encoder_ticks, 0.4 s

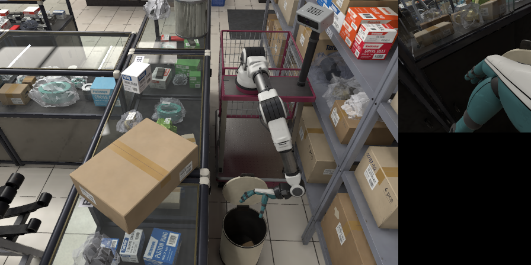R joints -4 87 22 70 97 -83 42, 909 -120 594, 55 -54 -64, -70 -71 0, 96, tips 15 -12 123, 21 104 125, 4 106 125, -13 107 121. Camera 1683 -345 1822, -73 -2 -69, -3 100 0
2006,3037,2293,2846,3151,1108,2523,96,15,-12,123,21,104,125,4,106,125,-13,107,121

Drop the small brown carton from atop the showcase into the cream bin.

done
